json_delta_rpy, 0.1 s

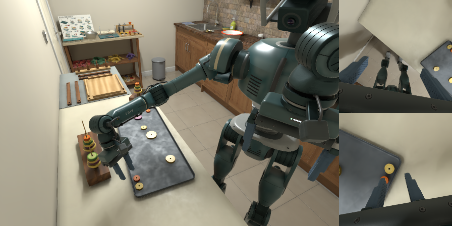R 536 -335 101, -4 37 -93, 99 10 0, 39. L 474 81 403, 0 0 -100, 0 -100 0, 110. Base. Camera 807 68 690, -65 -49 -57, -60 80 0

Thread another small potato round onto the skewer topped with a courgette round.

{"right": {"position": {"x": -6.8, "y": 9.5, "z": -7.3}, "rotation": {"roll": 0.2, "pitch": 0.0, "yaw": 3.8}}}
